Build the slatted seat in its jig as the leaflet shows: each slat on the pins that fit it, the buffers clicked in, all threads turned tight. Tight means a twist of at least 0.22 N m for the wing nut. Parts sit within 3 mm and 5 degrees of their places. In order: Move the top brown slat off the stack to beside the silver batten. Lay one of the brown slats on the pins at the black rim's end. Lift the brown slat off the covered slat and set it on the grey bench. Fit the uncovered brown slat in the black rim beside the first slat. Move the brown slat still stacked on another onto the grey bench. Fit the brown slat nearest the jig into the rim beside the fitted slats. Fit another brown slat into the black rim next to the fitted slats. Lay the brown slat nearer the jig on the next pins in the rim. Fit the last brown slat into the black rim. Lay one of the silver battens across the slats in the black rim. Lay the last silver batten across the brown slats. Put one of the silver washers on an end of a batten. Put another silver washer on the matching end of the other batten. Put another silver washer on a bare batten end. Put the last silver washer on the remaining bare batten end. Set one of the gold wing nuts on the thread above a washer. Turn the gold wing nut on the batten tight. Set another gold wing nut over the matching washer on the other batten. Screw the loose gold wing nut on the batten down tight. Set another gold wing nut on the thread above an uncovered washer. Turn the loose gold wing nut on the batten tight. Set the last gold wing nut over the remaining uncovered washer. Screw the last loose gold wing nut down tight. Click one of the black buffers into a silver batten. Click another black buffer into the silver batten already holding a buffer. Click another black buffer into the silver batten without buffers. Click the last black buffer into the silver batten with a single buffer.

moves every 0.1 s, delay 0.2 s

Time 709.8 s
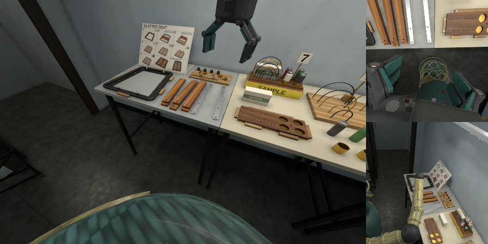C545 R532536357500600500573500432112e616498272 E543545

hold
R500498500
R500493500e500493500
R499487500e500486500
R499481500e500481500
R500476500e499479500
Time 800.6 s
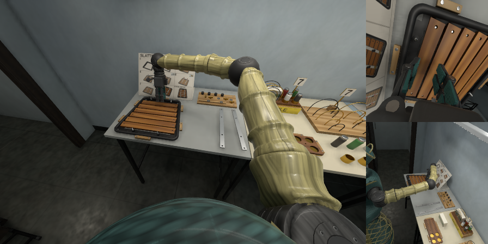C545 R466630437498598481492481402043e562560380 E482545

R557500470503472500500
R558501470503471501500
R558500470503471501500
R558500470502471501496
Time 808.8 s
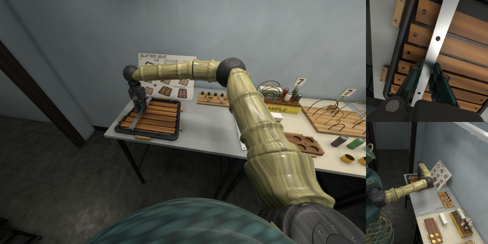C545 R435636415500600500598500482024e549561381 E482545

R500505499
R500502500
hold
hold
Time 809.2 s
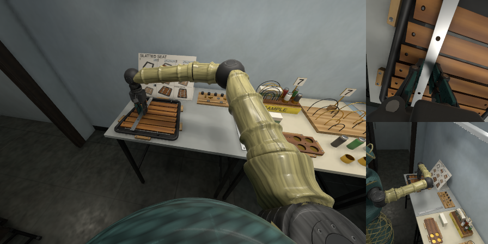C545 R435640415500600500598500482024e549563381 E482545

hold
R500500500500500500510
R500500500500500500508
hold
hold
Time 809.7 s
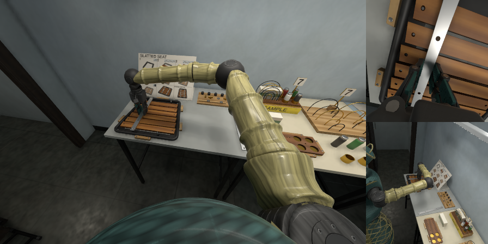C545 R435640416500600500598500482024e549563381 E482545

R500497499
R500492499
R503483499
R508474498
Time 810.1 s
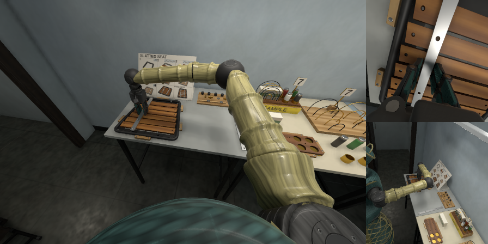C545 R435640416500600500598500482032e549563381 E482545

R524474496
R545484491499499500500
R561495488e563497494
R566499488500499500500e567501491
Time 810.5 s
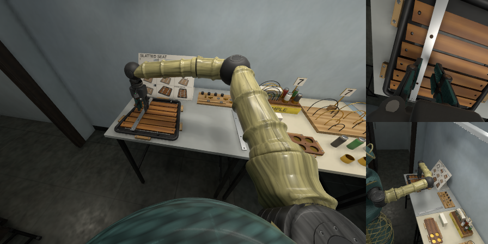C545 R440630415500600501598500482032e555558380 E482545

R566500487500498500500
R566500486
R566500486499499499500
R566500487499499499500
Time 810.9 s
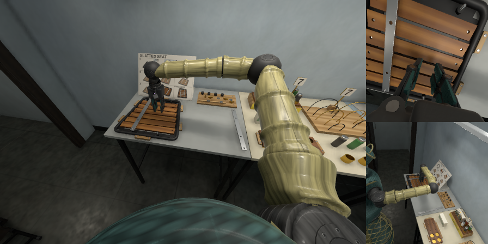C545 R467629409499600501599501484032e583557376 E482545

R567500487e562506473
R567501486499499499500e561509470
R566501487499498499500
R565500487
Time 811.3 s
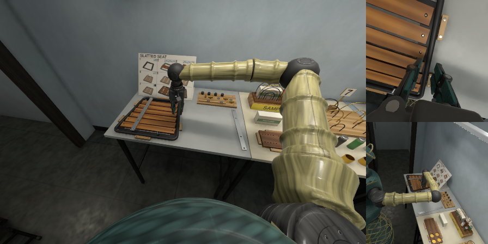C545 R496629404499600501599501485032e611557366 E482545

R565500486499498499500
R566500486
R567500487500499499500e551514453
R566500487500499499500e549517450
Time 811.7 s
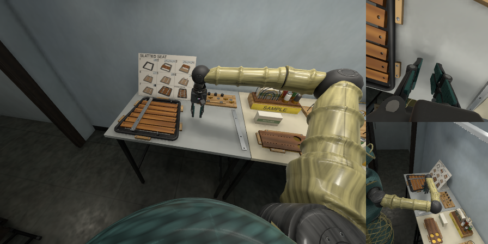C545 R525629398500600500599500488032e635560350 E482545

R566500487
R566500487499498499500
R563504488
R557508488
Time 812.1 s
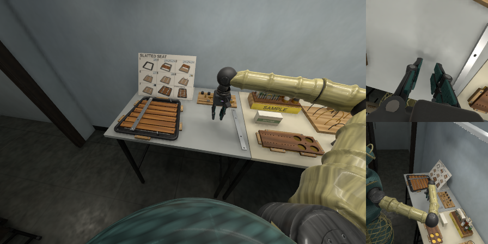C545 R553628392500600501599500489032e656566328 E482545

R546512491
R533513493
R520510496
R509504498
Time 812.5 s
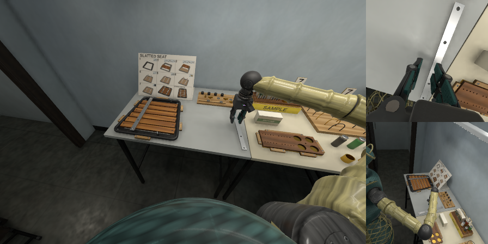C545 R578632388500600500600500491032e669573308 E482545

hold
hold
hold
R499499500
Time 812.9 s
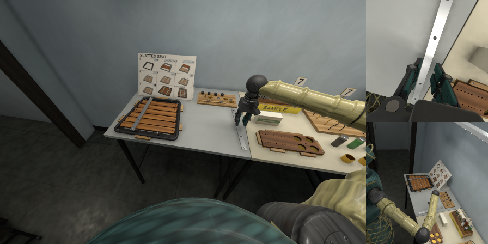C545 R584634387500600500600500491032e671575303 E482545

R498499500
hold
R498499499
hold
hold
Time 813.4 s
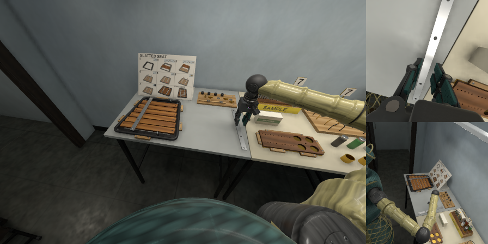C545 R583634387501600500600499491032e671575304 E482545

hold
R500507500
R500515500
R499517500
R499514500
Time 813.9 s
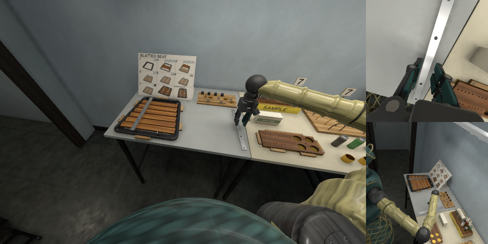C545 R583635387501600500600499491032e671575304 E482545

R500511499
R500509499
R499505500
hold
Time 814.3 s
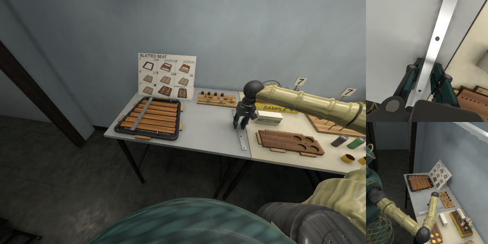C545 R583642387501600500600499491032e671576304 E482545

hold
R500500499500499500468
hold
hold
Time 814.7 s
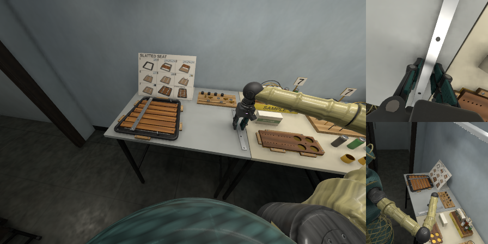C545 R583643387501600500600499491032e671576304 E482545

hold
hold
hold
R499494500
R499488500
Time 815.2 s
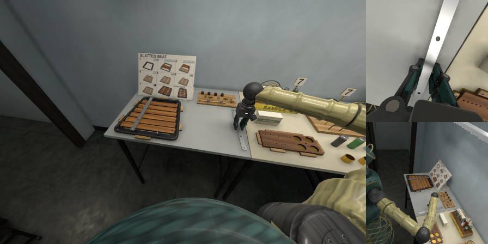C545 R583643387501600500600499492024e671576304 E482545

R499478499
R496470500
R478469504500501500500
R458475509
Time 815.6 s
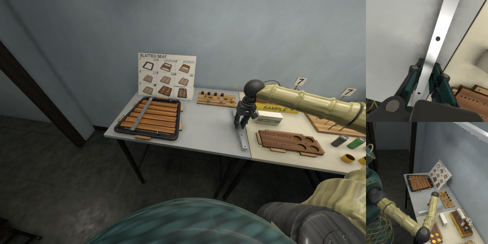C545 R583639386500600500600500492024e671575304 E482545

R443486512500501500500
R437494512500502500500e469486551
R436498511501502500500e463486552
R435500512500502501500e461486550
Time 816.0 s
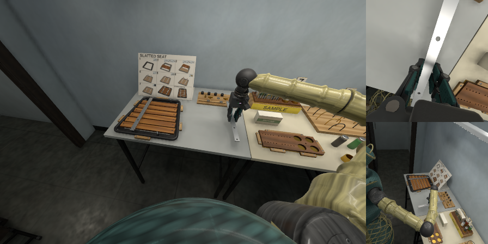C545 R567629390500600500600500490024e663569317 E482545

R434500513500502501500e456487550
R434500513
R434499513501501501500
R435499513501502501500
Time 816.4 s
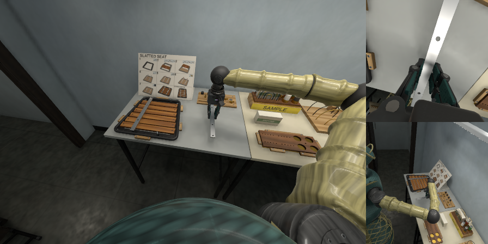C545 R543628395501600500599499487024e646563340 E482545

R435499513
R435500513501502500500e443495536
R434500513e444497532
R436501513500502501500e444498528
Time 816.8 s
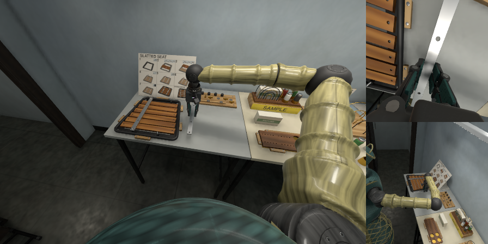C545 R511628401500600500599499485024e623558359 E482545

R441504512e448500523
R449510510501501501500
R462512508
R474511505
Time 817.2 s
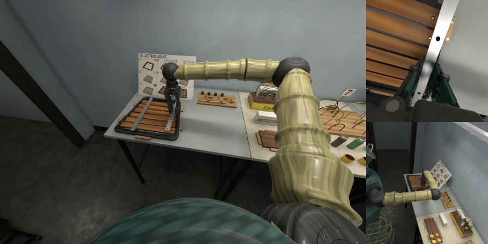C545 R484629406501600499598499482024e598557372 E482545

R487506503
hold
hold
hold
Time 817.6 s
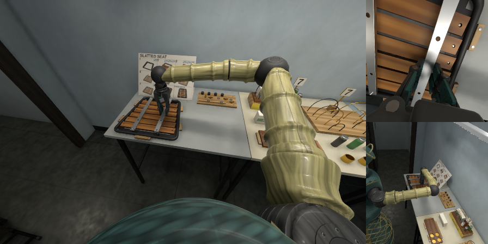C545 R471634409500600500598500482024e586558376 E482545

R500500500
hold
hold
R501500500
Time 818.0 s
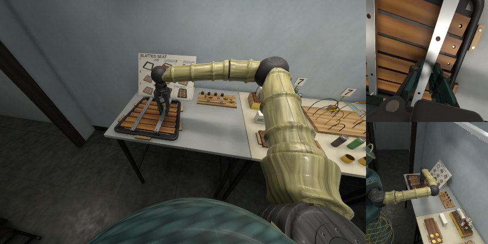C545 R471634409500600500598500482024e586558376 E482545

R502500500
hold
R499499499
hold
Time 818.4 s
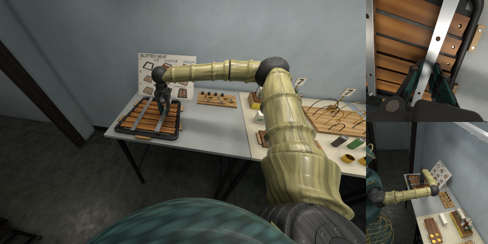C545 R472634409500600500598500482024e587559376 E482545

R499502499
R500506500
R500509500
R499510500
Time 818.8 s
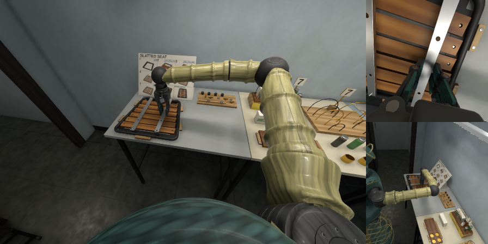C545 R472635409500600500598500482024e587559376 E482545

R499508499
R500506499
R500503500
R500501500
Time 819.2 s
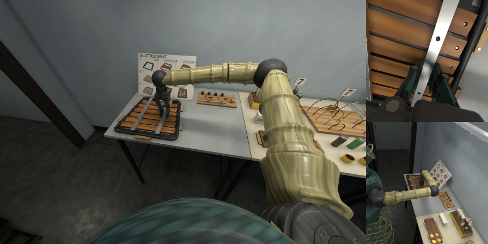C545 R471639409500600500598500482024e586560376 E482545

hold
hold
R500500500500500500510
R500500500500500500508
hold
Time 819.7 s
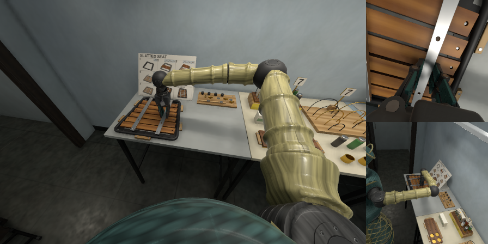C545 R471640409500600500598500482024e586561376 E482545

hold
R500497499
R500492499
R500484500
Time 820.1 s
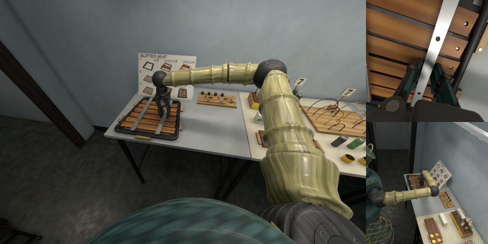C545 R472640409500600500598500482032e586561376 E482545

R501474501e503491498
R507472504502508499500e507487496
R518479509506522497500e509485495
R525488512511534496500e511485494
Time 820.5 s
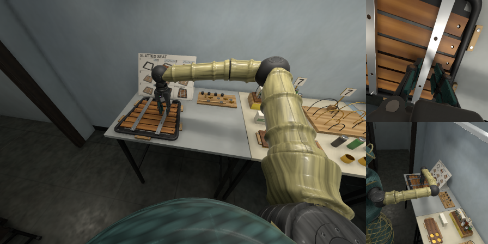C545 R472632409500600501598500480032e587558376 E482545

R528495514514542496500e511487494
R529499514516544498500
R528499514517544500500
R528499514519544502500
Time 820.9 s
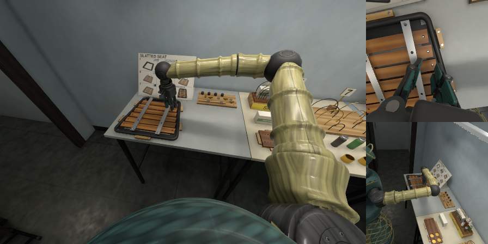C545 R483627415509598515574504433032e592552373 E482545

R528499515520544504500e513498495
R529500514522542507500e515503495
R528499514523541509500e512504496
R528499514524540510497e512505496
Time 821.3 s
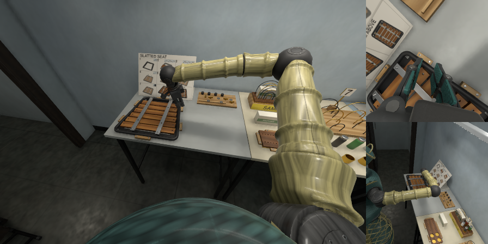C545 R496627421521592533518530406032e597549370 E482545

R528499514525539512500e513508496
R528500514526538514500e515511496
R528499514528536516500e515513496
R528500514529534517500
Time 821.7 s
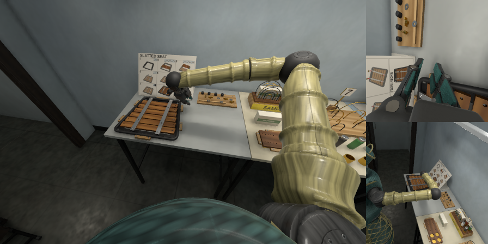C545 R509626428531581550458559431029e604552368 E482545

R528499514530532519500
R528499514531531520500
R528499514531529522500
R527500514532526523500e516524494
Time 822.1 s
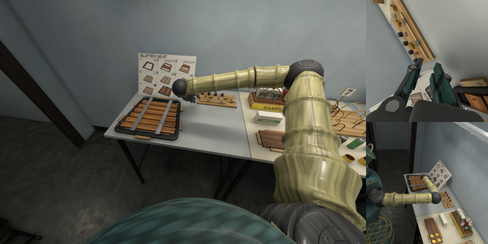C545 R521626434540565564420559490029e610558366 E482545

R528501514533524524500e517527493
R528504514530520522500
R528506514522513516500
R525509512513507509500
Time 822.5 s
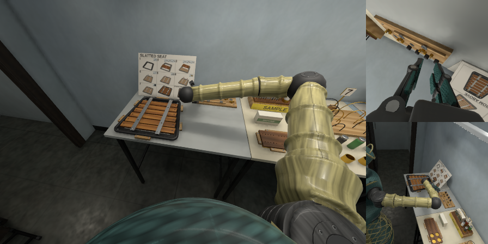C545 R533626440547547575412519544029e617567364 E482545

R522510510506503504500
R516509507
R507504503
R501500500
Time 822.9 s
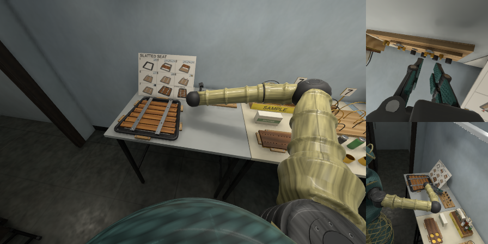C545 R544630446549540577416499554029e624573360 E482545

hold
hold
hold
hold
hold
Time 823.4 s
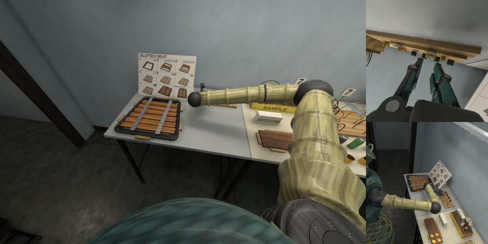C545 R545631446549540577416500553029e625573359 E482545

R499499499
hold
R499499500
hold
R500500500
R500504500
R500508500
R500510500
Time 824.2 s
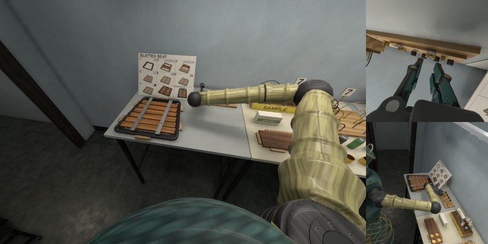C545 R545631446549540577416500554029e625573359 E482545

R499509499
R499506499
R499503499
hold
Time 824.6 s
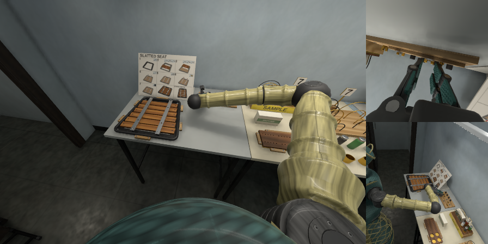C545 R545635446549540577416500554029e624575360 E482545

R500500500500500500489
hold
hold
R499500500
hold
